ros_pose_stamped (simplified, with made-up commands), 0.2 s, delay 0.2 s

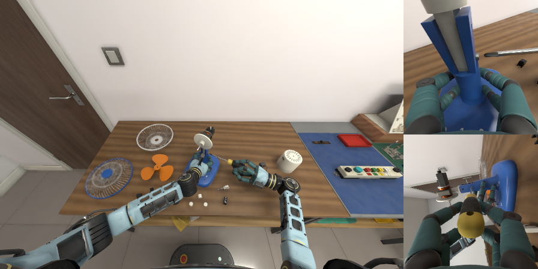R 441 -157 128, 41 91 2, -14 8 -99, 21, tips 19 -18 130, 19 19 130, -19 5 126, -19 -4 126. L 527 -17 69, 83 -32 -46, -43 -89 -15, 28, tips 18 19 130, 19 -26 131, -19 -24 131, -19 26 131. Base. Head 0 47. Camera 131 -1 681, 68 0 -73, 0 -100 0
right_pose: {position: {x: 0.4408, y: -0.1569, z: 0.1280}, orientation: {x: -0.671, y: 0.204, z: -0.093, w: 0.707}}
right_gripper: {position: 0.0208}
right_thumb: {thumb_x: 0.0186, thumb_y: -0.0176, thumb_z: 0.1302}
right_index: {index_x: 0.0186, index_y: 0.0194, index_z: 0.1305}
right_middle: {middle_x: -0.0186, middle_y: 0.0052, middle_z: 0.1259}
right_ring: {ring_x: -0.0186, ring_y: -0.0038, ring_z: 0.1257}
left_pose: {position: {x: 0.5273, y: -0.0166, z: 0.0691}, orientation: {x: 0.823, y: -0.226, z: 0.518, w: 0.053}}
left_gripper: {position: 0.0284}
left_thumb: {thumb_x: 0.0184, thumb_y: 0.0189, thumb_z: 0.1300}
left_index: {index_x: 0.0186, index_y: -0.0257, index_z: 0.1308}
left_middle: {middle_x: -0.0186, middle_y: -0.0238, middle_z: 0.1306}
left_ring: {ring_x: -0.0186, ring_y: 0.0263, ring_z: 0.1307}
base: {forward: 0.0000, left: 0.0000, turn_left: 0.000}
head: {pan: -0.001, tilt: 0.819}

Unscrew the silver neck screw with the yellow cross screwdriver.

right_pose: {position: {x: 0.4524, y: -0.1626, z: 0.1406}, orientation: {x: -0.438, y: 0.530, z: 0.289, w: 0.666}}
right_gripper: {position: 0.0062}
right_thumb: {thumb_x: 0.0194, thumb_y: 0.0184, thumb_z: 0.1091}
right_index: {index_x: 0.0176, index_y: -0.0316, index_z: 0.0825}
right_middle: {middle_x: -0.0186, middle_y: -0.0306, middle_z: 0.0930}
right_ring: {ring_x: -0.0186, ring_y: 0.0313, ring_z: 0.0923}
left_pose: {position: {x: 0.5265, y: -0.0160, z: 0.0656}, orientation: {x: 0.819, y: -0.227, z: 0.525, w: 0.049}}
left_gripper: {position: 0.0138}
left_thumb: {thumb_x: 0.0177, thumb_y: -0.0146, thumb_z: 0.1108}
left_index: {index_x: 0.0196, index_y: 0.0272, index_z: 0.0849}
left_middle: {middle_x: -0.0176, middle_y: 0.0287, middle_z: 0.0869}
left_ring: {ring_x: -0.0176, ring_y: -0.0278, ring_z: 0.0956}
base: {forward: 0.0000, left: -0.0001, turn_left: 0.000}
